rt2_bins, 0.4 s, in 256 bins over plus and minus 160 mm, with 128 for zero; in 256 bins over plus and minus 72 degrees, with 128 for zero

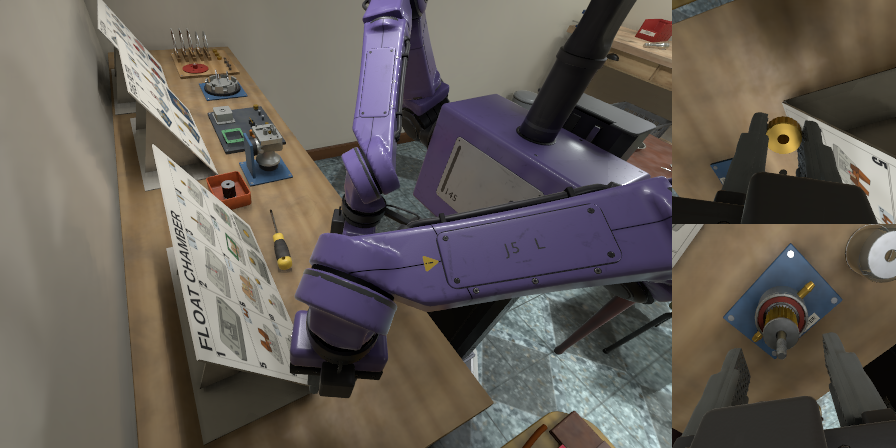R 399 -26 124, 0 0 -100, -62 -78 0, 59. L 550 152 174, 0 -1 -100, 85 -53 0, 26. Base. Camera 658 273 603, -41 -58 -70, -86 50 9

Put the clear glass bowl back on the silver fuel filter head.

0 108 73 128 128 129 128 50 128 128 128 128 128 128 201 128 128 128
